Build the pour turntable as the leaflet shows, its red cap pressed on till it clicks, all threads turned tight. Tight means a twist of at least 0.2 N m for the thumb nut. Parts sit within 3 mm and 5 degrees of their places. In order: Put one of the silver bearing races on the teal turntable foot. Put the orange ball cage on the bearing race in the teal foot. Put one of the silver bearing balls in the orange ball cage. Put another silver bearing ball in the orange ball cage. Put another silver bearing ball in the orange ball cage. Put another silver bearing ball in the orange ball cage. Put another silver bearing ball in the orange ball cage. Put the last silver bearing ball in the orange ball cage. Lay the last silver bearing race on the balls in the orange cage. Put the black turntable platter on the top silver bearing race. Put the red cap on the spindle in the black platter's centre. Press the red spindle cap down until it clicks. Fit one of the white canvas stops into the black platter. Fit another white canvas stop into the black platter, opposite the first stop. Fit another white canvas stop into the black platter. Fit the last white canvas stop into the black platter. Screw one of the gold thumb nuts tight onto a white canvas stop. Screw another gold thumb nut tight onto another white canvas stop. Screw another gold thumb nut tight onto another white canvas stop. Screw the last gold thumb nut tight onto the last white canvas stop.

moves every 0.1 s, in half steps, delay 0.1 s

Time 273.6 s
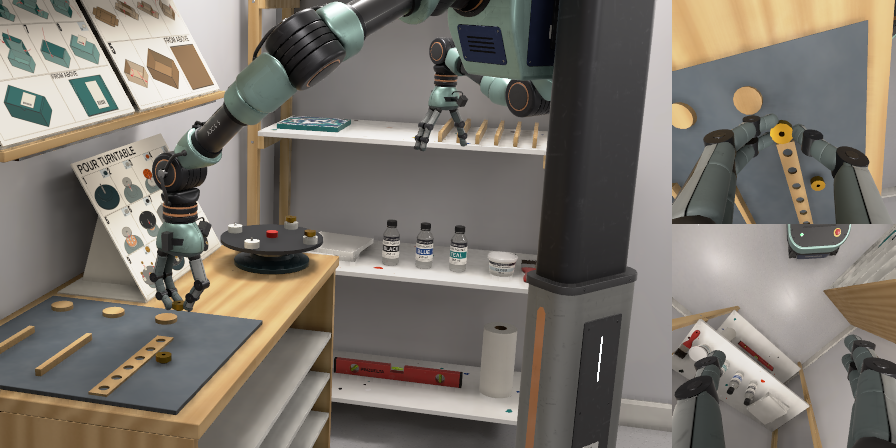C514 R574588834500600500418500443126t500425646i512574647m488574647e617549770 L439628634500600500590500456015t500516645i512486646m488483647e491517604

L530476602500456500500
L532474603500456500500
L532476603502456501500
L530476602502456501500
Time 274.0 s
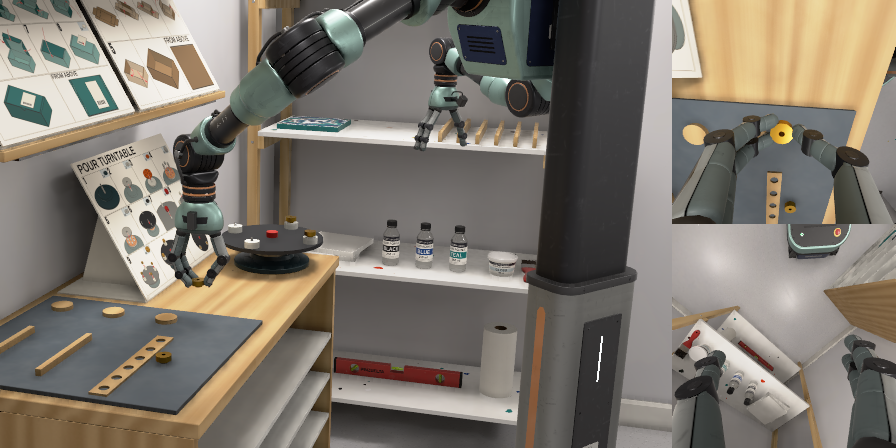C514 R574588834500600500418500443126t500425646i512574647m488574647e617549770 L444624655500600500599500485015t500516645i512486646m488483647e492524607

L529476604501456498500
L529476604501456498500
L531476605500456500500
L530476602499456502500
